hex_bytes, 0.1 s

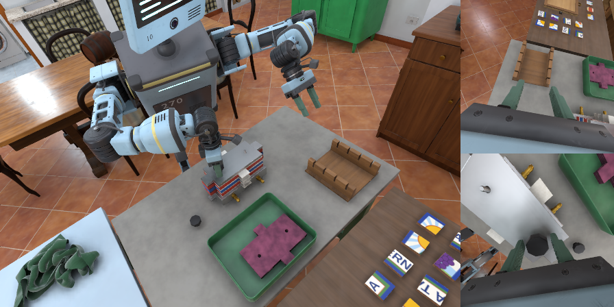R -140 677 559, 0 100 0, 15 0 -99, 52. L 203 583 708, 39 76 -51, -79 0 -61, 52. Base. Camera 810, -11 73 67, 99 14 0

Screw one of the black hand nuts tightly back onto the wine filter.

800800800800803567868800800800800800800873800800800
